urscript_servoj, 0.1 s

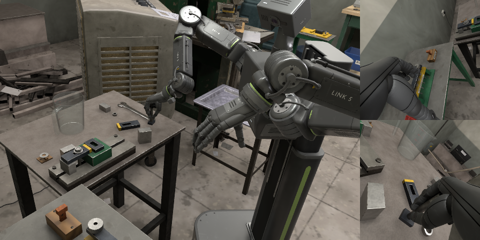R joints 119 35 -138 133 47 -75 134, 458 -172 861, 11 0 -99, 90 -43 10, 3, tips 13 31 104, 20 44 105, 6 49 105, -8 33 50, -18 33 45. L joints 47 127 -21 117 121 -68 10, 333 423 1153, 0 0 -100, -100 0 0, 81, tips 13 10 103, 18 -89 104, 3 -90 105, -11 -90 102, -24 -88 86. Torso joints 637. Base. Camera 499 970 1548, -12 -84 -52, -99 9 8
servoj([2.0793, 0.6155, -2.4142, 2.3237, 0.8142, -1.3062, 2.3401]) # right
rq_move(245) # right
set_thumb([0.013, 0.031, 0.104]) # right
set_index([0.020, 0.044, 0.105]) # right
set_middle([0.006, 0.049, 0.105]) # right
set_ring([-0.008, 0.033, 0.050]) # right
set_little([-0.018, 0.033, 0.045]) # right
servoj([0.8258, 2.2239, -0.3627, 2.0380, 2.1196, -1.1954, 0.1783]) # left
rq_move(0) # left
set_thumb([0.013, 0.010, 0.103]) # left
set_index([0.018, -0.089, 0.104]) # left
set_middle([0.003, -0.090, 0.105]) # left
set_ring([-0.011, -0.090, 0.102]) # left
set_little([-0.024, -0.088, 0.086]) # left
set_torso([0.637])
set_base([0.000, 0.000, 0.0000])

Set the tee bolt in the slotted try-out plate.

servoj([2.0747, 0.5209, -2.2902, 2.1902, 0.9212, -1.3118, 2.4120]) # right
rq_move(255) # right
set_thumb([0.014, 0.039, 0.101]) # right
set_index([0.019, 0.040, 0.104]) # right
set_middle([0.005, 0.045, 0.103]) # right
set_ring([-0.008, 0.034, 0.050]) # right
set_little([-0.018, 0.033, 0.044]) # right
servoj([0.8240, 2.2231, -0.3616, 2.0365, 2.1196, -1.1955, 0.1782]) # left
set_base([0.000, 0.000, 0.0002])
